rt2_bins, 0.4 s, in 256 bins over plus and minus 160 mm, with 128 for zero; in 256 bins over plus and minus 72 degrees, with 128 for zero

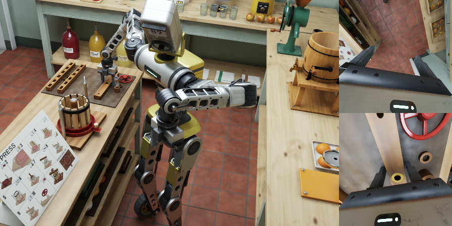R -8 -605 25, 0 0 -100, -60 80 0, 55. L 366 424 427, 0 0 -100, 0 100 0, 110. Base. Camera 955 1121 1273, -52 -61 -60, -78 62 5

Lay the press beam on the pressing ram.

0 128 128 128 128 128 128 247 128 128 128 128 128 128 0 128 128 128
